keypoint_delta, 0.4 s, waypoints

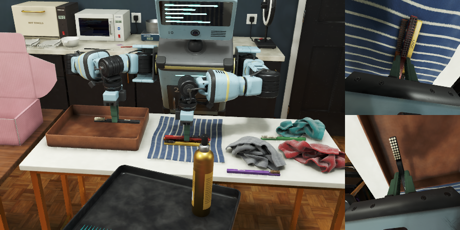R -217 571 1178, 1 100 -1, 10 1 100, 12. L 61 645 1170, 1 100 -1, -10 -1 -100, 12. Base. Camera 1477, 0 43 90, 100 -1 0

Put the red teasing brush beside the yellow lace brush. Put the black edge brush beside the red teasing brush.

R499500500501500505501500496 L500504500500500504499500495 B500500500
